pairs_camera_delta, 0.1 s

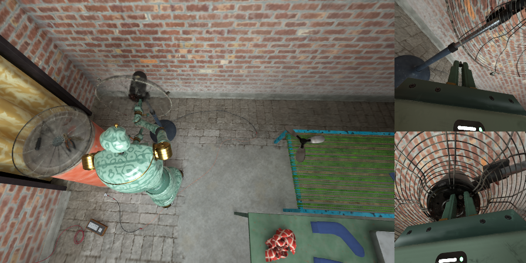R -538 -289 1641, 2 -92 38, -7 38 92, 19. L -587 -18 1826, 14 -78 61, 71 -35 -61, 9. Base. Camera 2359, -4 -40 -91

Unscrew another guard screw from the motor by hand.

R: position x=-1 y=+1 z=+0 rotation rx=+0.5 ry=-25.3 rz=+10.6 | L: position x=+0 y=+0 z=+0 grip=-9 | base forward=+0 left=+0 turn_left=+0.0
